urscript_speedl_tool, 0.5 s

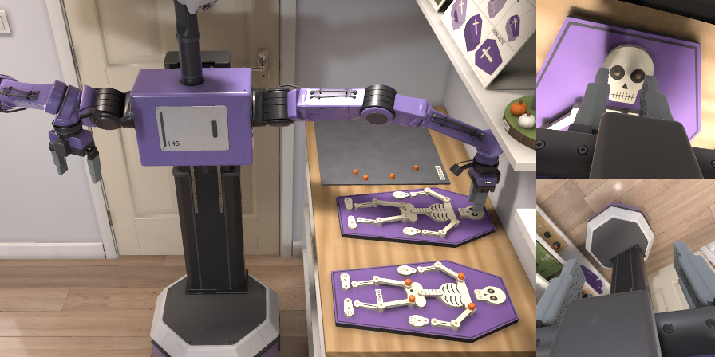R -489 860 1213, 0 100 0, -93 0 37, 94. L 606 1090 1367, 0 100 0, 0 0 -100, 35. Base. Camera 1146, -1 59 81, 100 1 0

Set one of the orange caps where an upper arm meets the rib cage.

speedl(in_tool([0.000, 0.000, 0.000, 0.00, 0.00, 0.00]), a=5) # right
rq_move(0) # right
speedl(in_tool([-0.092, -0.189, -0.022, 0.00, 0.00, 0.00]), a=5) # left
rq_move(175) # left
set_base([0.000, 0.000, 0.000])
